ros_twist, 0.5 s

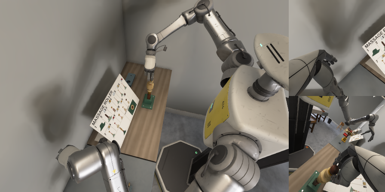R 514 -220 293, 0 0 -100, -27 96 0, 27, tips 15 27 135, 26 72 136, 7 69 135, -11 47 60. L 582 397 340, 0 0 -100, -100 0 0, 104, tips 9 10 133, 25 -112 135, 7 -113 135, -11 -113 131. Base. Camera 302 432 982, 21 -56 -80, -91 -40 4

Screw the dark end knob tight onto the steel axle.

right_twist: {linear: {x: -0.006, y: 0.004, z: 0.001}, angular: {x: 0.00, y: 0.01, z: 2.12}}
right_gripper: {position: 0.037}
right_thumb: {thumb_x: 0.001, thumb_y: 0.001, thumb_z: -0.002}
right_index: {index_x: 0.000, index_y: 0.004, index_z: -0.002}
right_middle: {middle_x: 0.000, middle_y: 0.009, middle_z: 0.000}
right_ring: {ring_x: 0.000, ring_y: -0.007, ring_z: 0.021}
left_twist: {linear: {x: 0.001, y: 0.001, z: -0.001}, angular: {x: 0.00, y: 0.00, z: 0.00}}
left_gripper: {position: 0.104}
left_thumb: {thumb_x: 0.000, thumb_y: 0.000, thumb_z: 0.000}
left_index: {index_x: 0.000, index_y: 0.000, index_z: 0.000}
left_middle: {middle_x: 0.000, middle_y: 0.000, middle_z: 0.000}
left_ring: {ring_x: 0.000, ring_y: 0.000, ring_z: 0.000}
cmd_vel: {linear: {x: 0.000, y: 0.000}, angular: {z: 0.000}}
